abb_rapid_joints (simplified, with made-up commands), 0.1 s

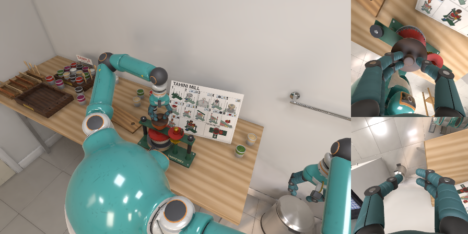R joints 103 99 -64 93 109 -112 -76, 399 -450 312, 0 0 -100, -15 99 0, 27, tips 0 -23 146, 12 21 146, -12 22 147. L joints 114 76 -66 129 -60 96 41, 313 175 254, 1 2 -100, 77 -64 -1, 25, tips 0 22 146, 12 -21 147, -12 -19 147. Torso joints 468. Base. Camera -98 -349 926, 49 50 -71, 73 -68 3
T_ROB_R: MoveAbsJ [103.2,98.6,-64.4,92.6,108.8,-111.7,-76.3], v10, fine, tool0;
T_ROB_R: g_MoveTo 27.1;
T_ROB_R: Set_thumb [0.0,-22.8,145.6];
T_ROB_R: Set_index [11.5,21.1,146.2];
T_ROB_R: Set_middle [-11.5,21.8,146.7];
T_ROB_L: MoveAbsJ [113.6,75.8,-66.1,129.2,-59.9,95.9,41.4], v10, fine, tool0;
T_ROB_L: g_MoveTo 25.4;
T_ROB_L: Set_thumb [0.0,22.2,145.8];
T_ROB_L: Set_index [11.5,-21.1,147.1];
T_ROB_L: Set_middle [-11.5,-19.5,146.6];
Set_torso [468.2];
Set_base [0.0,0.0,0.0];

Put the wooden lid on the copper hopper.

T_ROB_R: g_MoveTo 27.2;
T_ROB_R: Set_thumb [0.0,-23.2,145.5];
T_ROB_R: Set_index [11.5,21.3,146.2];
T_ROB_R: Set_middle [-11.5,21.7,146.7];
T_ROB_L: g_MoveTo 28.8;
T_ROB_L: Set_thumb [0.0,23.9,145.7];
T_ROB_L: Set_index [11.5,-23.0,147.0];
T_ROB_L: Set_middle [-11.5,-21.8,146.5];
Set_base [0.0,-0.1,0.0];
